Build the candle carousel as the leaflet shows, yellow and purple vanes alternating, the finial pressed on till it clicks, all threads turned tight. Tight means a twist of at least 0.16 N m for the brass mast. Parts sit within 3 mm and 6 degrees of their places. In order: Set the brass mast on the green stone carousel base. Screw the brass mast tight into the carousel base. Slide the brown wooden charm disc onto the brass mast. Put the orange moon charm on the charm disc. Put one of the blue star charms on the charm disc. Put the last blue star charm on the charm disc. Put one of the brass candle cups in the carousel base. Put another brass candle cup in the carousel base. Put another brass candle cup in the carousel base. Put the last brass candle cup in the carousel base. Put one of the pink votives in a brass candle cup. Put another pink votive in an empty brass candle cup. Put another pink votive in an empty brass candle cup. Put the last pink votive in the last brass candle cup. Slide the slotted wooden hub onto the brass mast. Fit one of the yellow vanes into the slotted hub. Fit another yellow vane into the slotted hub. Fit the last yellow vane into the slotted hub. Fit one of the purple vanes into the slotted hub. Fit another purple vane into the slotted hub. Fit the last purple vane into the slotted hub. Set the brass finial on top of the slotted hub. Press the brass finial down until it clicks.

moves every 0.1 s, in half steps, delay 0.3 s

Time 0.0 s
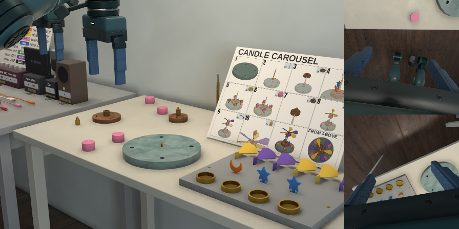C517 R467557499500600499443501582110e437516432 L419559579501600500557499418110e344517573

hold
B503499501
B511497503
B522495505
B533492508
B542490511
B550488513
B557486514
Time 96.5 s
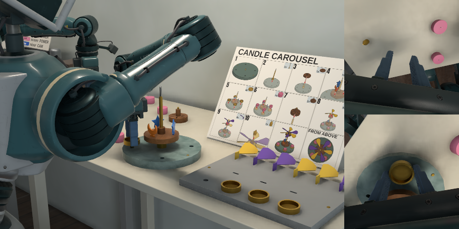C517 R472619570501600500470500595046e516538515 L436597616501600500531500405034e361544625

R500512500
R500510500
R500506500
hold
hold
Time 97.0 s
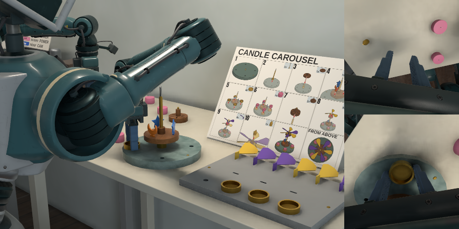C517 R472622570501600500470500595046e516539516 L436597616501600500531500405034e361544625

R500500500
hold
hold
hold
R500500500500500500510
R500500500500500500508
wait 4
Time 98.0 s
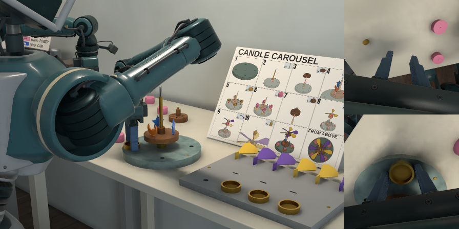C517 R472622570501600500470500595054e516539516 L436597616501600500531500405034e361544625

R500482500
R503464493
R510456469
R522462439
R538472414
R551482397500500500504e543482393
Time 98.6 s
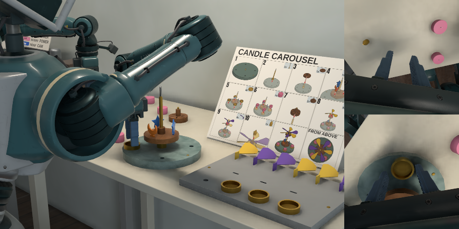C517 R472618569501600500470500595054e516538515 L436597616501600500531500405034e361544625

R562492392e541494383
R568498393e539508372
R576504398e533522367
R583508402e520532363
R588510406497500499500e509542361
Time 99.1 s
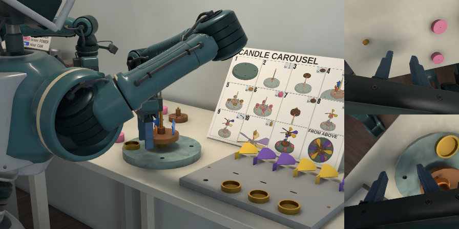C517 R485612544501600501470500595058e526533490 L436597616501600500531500405034e361544625

R592510411e497552364
R598512416e487558374
R602514423e479558391
R604516432
R599514443
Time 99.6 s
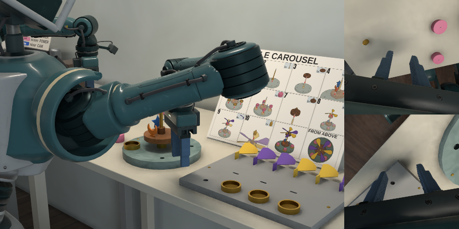C517 R508614519500600501470500595058e531543453 L436597616501600500531500405034e361544625

R580512458
R557508473
R530506487
R511502495
hold
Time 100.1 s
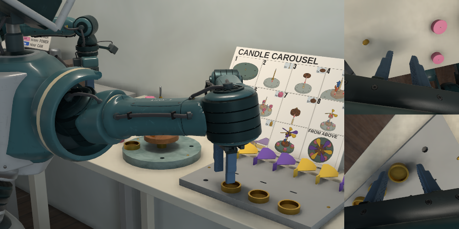C517 R532617505500600500470500595058e526556431 L436597616501600500531500405034e361544625

hold
R501512502
R501524502
R500526500
R498522501
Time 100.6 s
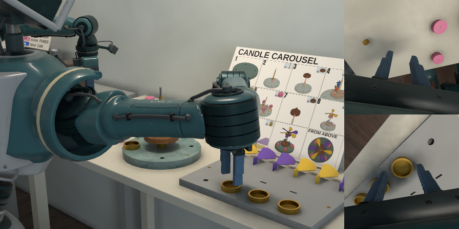C517 R534617504501600500470500595058e525557429 L436597616501600500531500405034e361544625

R500514500
R501508502
R500504500
hold
hold
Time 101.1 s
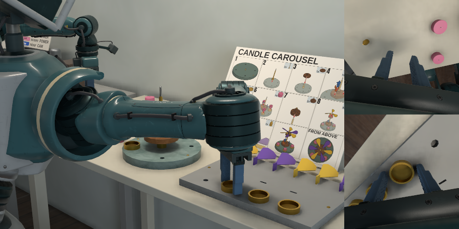C517 R534623504501600500470500595058e526558430 L436597616501600500531500405034e361544625

R500500500500500500460
R500500500500500500460
R500500500500500500460
R500500500500500500460
R500500500500500500490
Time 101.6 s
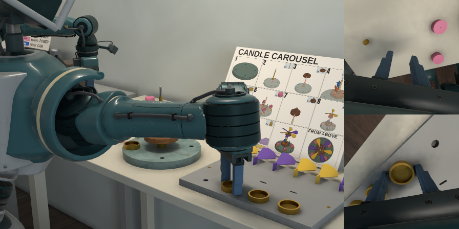C517 R534623504501600500470500595050e526558430 L436597616501600500531500405034e361544625

R500500500500500500490
R500500500500500500490
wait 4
R500478500
R498458501500498500500
R489454512500486500500
R474460530500472500500
R452472557500458500500
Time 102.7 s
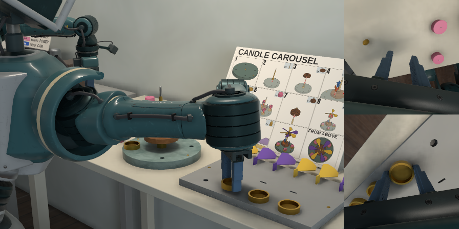C517 R534620504501600500470500595046e526558430 L437597616501600500531500405034e361544625

R431482580500450500500
R419492594500446500500
R415498596500446500500e524454617
R415502599500448500500e517460624
R415506599501448502500e507472628
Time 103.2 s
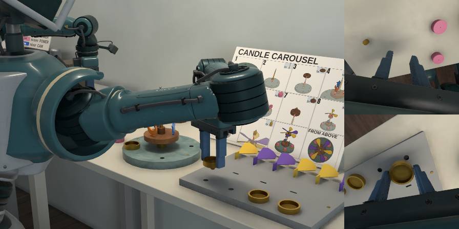C517 R522612518501600500440501580046e530551441 L436597616501600500531500405034e361544625

R419512594501446502500e498484625
R425516585501448502500e491494618
R446520563501456502500e491504586
R468520539501466502500
R488514518501482502500
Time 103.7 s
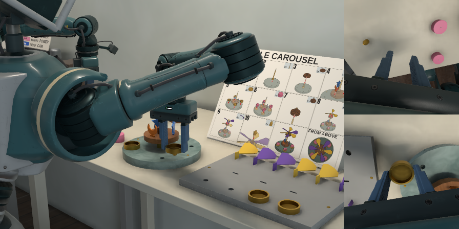C517 R500614543501600499409501541046e533542475 L436597616500600500531500405034e361544625

R497504507
R499500503502500499500
R500500500
hold
hold
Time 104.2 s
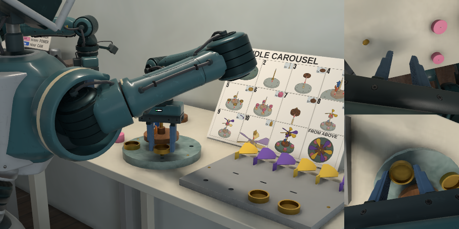C517 R493618550500600500402500521046e531543488 L437597616501600500531500405034e361544625

hold
R500502500
R500506500
R500510500
R500512500
R500512500
R500510500
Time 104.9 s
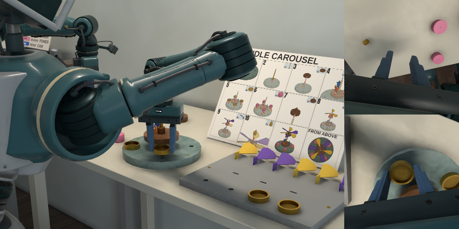C517 R493618550501600500402501521046e531543489 L436597616501600500531500405034e361544625

R500510500
R500510500
R500510500
R500506500
hold
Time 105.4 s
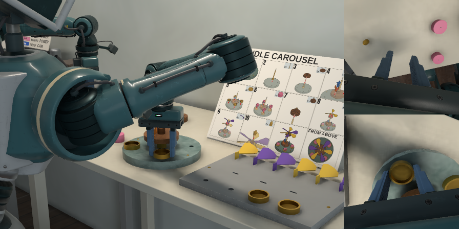C517 R493621550501600500402501521046e532545489 L436597616501600500531500405034e361544625

hold
R500500500
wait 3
R500500500500500500510
R500500500500500500508
hold
hold
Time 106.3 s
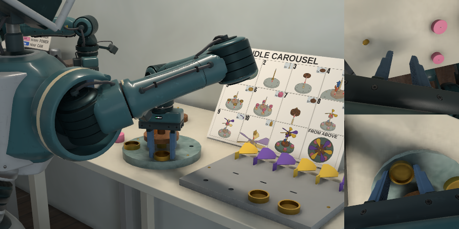C517 R493622550501600500402500521046e532545490 L436597616501600500531500405034e361544625

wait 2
R500484500500504500500
R504468495500512500500
R521464478500536500500
R541470457500558500500
R557474437500570500500e507488411
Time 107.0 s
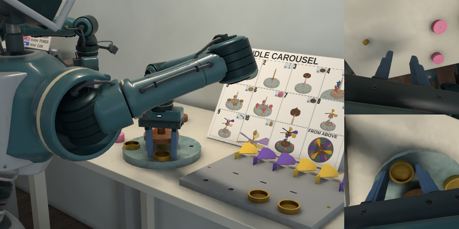C517 R493620550500600500403500523054e532545489 L437597616501600500531500405034e361544625

R568476425500574500504e504494396
R575480418500576500500e499506385
R579484413498576501500e492516382
R580488412498574501500e486526386
R580490412500574500500e479532394
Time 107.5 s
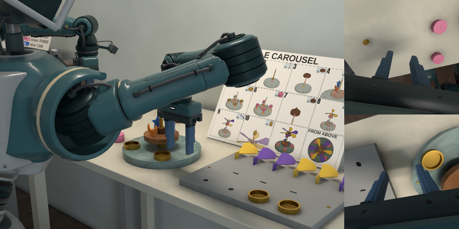C517 R507612536501600501432500573058e533542470 L436597616501600500531500405034e361544625

R580494412499576498500
R582498411499576498500
R580504412500576500500
R576510417498574501500
R567518428497572499500
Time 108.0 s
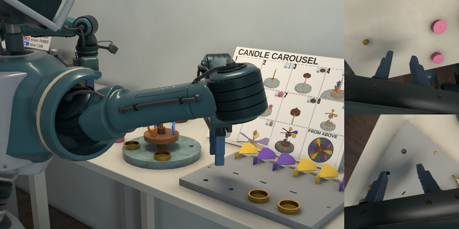C517 R531610510500600500503500600058e527552435 L436597616501600500531500405034e361544625

R558526439499568498500
R540530459499554498500
R520528479499536498500
R507518493499518498500
hold
